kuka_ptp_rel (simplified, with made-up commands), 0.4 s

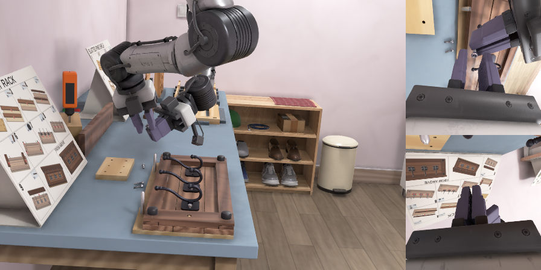R joints -25 22 -76 89 -92 -41 94, 12 25 128, 65 54 -53, -64 77 0, 2. L joints -32 17 -41 115 16 -83 131, 31 53 155, -32 -27 -91, -95 5 32, 21. Torso joints 762. Base. Camera -96 1296 462, -1 -97 -25, -100 0 6

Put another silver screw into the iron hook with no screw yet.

R: GRIP(0.0)
L: PTP_REL {A1 0.07, A2 -0.22, A3 -0.10, A4 -0.58, A5 -0.12, A6 0.37, A7 -0.08}
L: GRIP(0.0)
